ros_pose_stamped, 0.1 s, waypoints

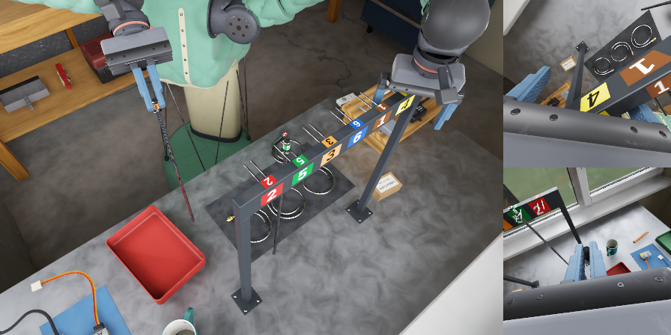R 724 281 544, 69 53 -49, 61 -79 0, 9. L 571 724 479, 0 0 -100, 0 -100 0, 110. Camera 1124 574 1009, -55 -16 -82, -27 96 0
right_pose: {position: {x: 0.7238, y: 0.2815, z: 0.5441}, orientation: {x: -0.818, y: -0.279, z: -0.476, w: 0.163}}
right_gripper: {position: 0.0094}
left_pose: {position: {x: 0.5706, y: 0.7241, z: 0.4792}, orientation: {x: 1.000, y: 0.000, z: -0.001, w: 0.001}}
left_gripper: {position: 0.1100}

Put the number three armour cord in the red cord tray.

right_pose: {position: {x: 0.7614, y: 0.2025, z: 0.5437}, orientation: {x: -0.825, y: -0.258, z: -0.479, w: 0.150}}
right_gripper: {position: 0.0001}
left_pose: {position: {x: 0.5705, y: 0.7243, z: 0.4794}, orientation: {x: 1.000, y: 0.001, z: -0.001, w: 0.000}}
